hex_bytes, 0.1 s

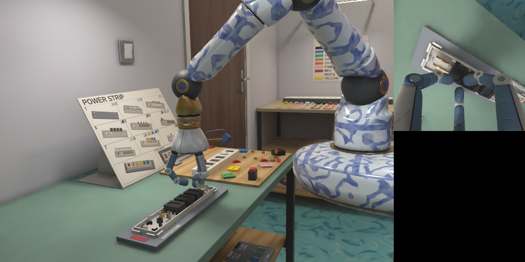R -24 297 835, 0 100 0, -47 0 -88, 20, tips 0 -20 132, 15 8 131, -14 8 131. Base. Camera 348, -1 19 98, 100 4 0

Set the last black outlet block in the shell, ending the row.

8038047D98008008009D78007E780881580F8017E880D803800800800
